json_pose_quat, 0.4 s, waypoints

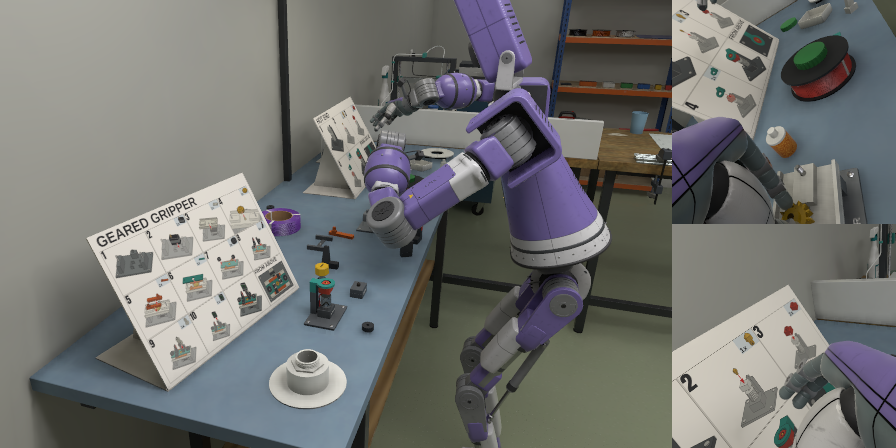R 497 -371 226, 66 24 -71, 34 -94 0, 83, tips 15 -2 124, 24 95 125, 7 96 125, -10 40 66. L 379 -49 83, 0 0 -100, -44 90 0, 4, tips 15 -34 125, 16 -62 126, 7 -44 64, -10 -42 58. Base. Camera 31 1462 657, 29 -87 -39, -95 -32 0
{"right": {"position": [0.497, -0.371, 0.226], "rotation": [0.066, -0.911, -0.161, -0.375], "gripper": 0.083, "thumb": [0.015, -0.002, 0.124], "index": [0.024, 0.095, 0.125], "middle": [0.007, 0.096, 0.125], "ring": [-0.010, 0.040, 0.066]}, "left": {"position": [0.379, -0.049, 0.083], "rotation": [0.001, 0.226, -0.974, 0.001], "gripper": 0.004, "thumb": [0.015, -0.034, 0.125], "index": [0.016, -0.062, 0.126], "middle": [0.007, -0.044, 0.064], "ring": [-0.010, -0.042, 0.058]}, "base": [0.000, 0.000, 0.000]}

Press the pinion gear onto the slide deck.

{"right": {"gripper": 0.082, "ring": [-0.010, 0.040, 0.065]}, "left": {"position": [0.381, -0.047, 0.078], "rotation": [0.011, 0.222, -0.975, 0.002], "gripper": 0.000, "thumb": [0.016, -0.043, 0.123], "index": [0.017, -0.053, 0.124], "middle": [0.006, -0.044, 0.064]}}
